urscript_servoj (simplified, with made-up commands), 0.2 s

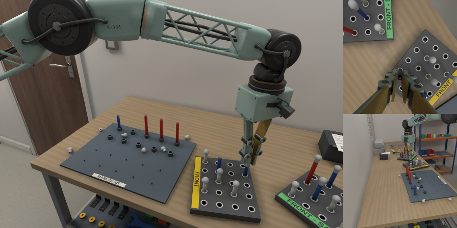R joints 16 61 41 0 77 72, 1050 -289 98, 0 0 -100, -100 -4 0, 10. Torso joints 77. Base. Camera 639 -702 547, 30 82 -48, 94 -33 1
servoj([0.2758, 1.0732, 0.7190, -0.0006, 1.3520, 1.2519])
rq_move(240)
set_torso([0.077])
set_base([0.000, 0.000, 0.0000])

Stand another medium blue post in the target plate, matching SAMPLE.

servoj([0.2757, 1.0754, 0.7258, -0.0007, 1.3432, 1.2521])
rq_move(254)
